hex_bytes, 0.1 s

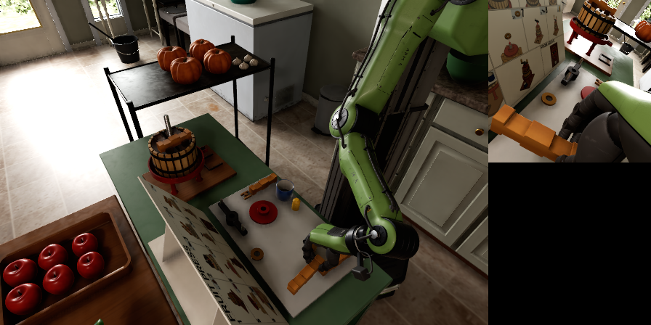R 165 657 349, -10 99 -7, -65 -2 76, 16, tips 15 30 124, 24 61 126, 6 62 125, -10 42 56. Base. Camera 771, -1 68 73, 100 2 0

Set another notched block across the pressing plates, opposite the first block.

86B7ED75F82180E73EFB9800800800800800800800800800800800800800800800
